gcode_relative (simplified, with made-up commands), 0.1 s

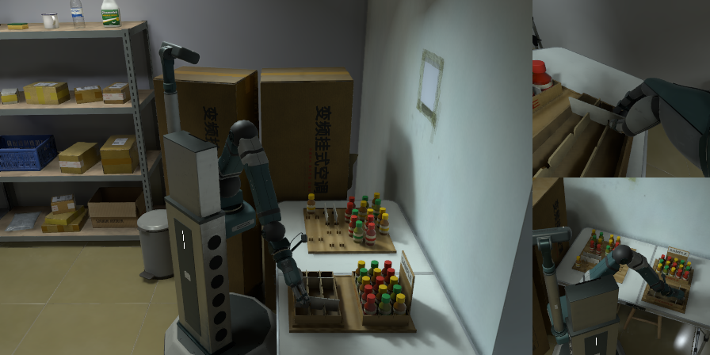R -48 -581 82, 27 -35 -90, -65 -75 9, 10, tips 15 33 124, 21 59 125, 4 58 125. Base. Camera -917 -1459 1063, 58 71 -41, 77 -64 -2

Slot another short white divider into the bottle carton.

G91 G1 X0.0 Y0.0 Z0.0 A0.0 B0.0 C0.0 S3.2
M100 (index) 0.0 -1.3 -0.1
M100 (middle) 0.0 -1.3 -0.1
